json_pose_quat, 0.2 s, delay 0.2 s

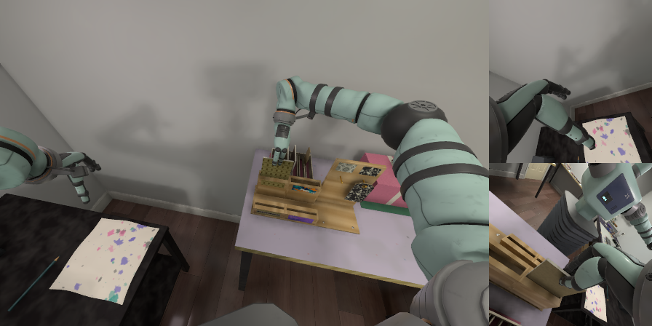R 490 -270 174, -4 1 -100, -82 57 4, 5, tips 11 27 105, 17 43 106, 3 46 104. L 515 222 213, 0 0 -100, -100 0 0, 81, tips 13 10 103, 18 -89 104, 3 -89 105. Base. Camera 147 -27 577, 65 -25 -72, -31 -95 4
{"right": {"position": [0.490, -0.270, 0.174], "rotation": [0.017, 0.462, -0.886, -0.015], "gripper": 0.005, "thumb": [0.011, 0.027, 0.105], "index": [0.017, 0.043, 0.106], "middle": [0.003, 0.046, 0.104]}, "left": {"position": [0.515, 0.222, 0.213], "rotation": [0.000, 0.707, -0.707, -0.002], "gripper": 0.081, "thumb": [0.013, 0.010, 0.103], "index": [0.018, -0.089, 0.104], "middle": [0.003, -0.089, 0.105]}, "base": [0.000, 0.000, 0.000]}

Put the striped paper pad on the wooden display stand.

{"right": {"position": [0.492, -0.274, 0.190], "rotation": [0.018, 0.534, -0.845, -0.014], "gripper": 0.017, "thumb": [0.013, 0.025, 0.105], "index": [0.017, 0.055, 0.107], "middle": [0.003, 0.052, 0.105]}}
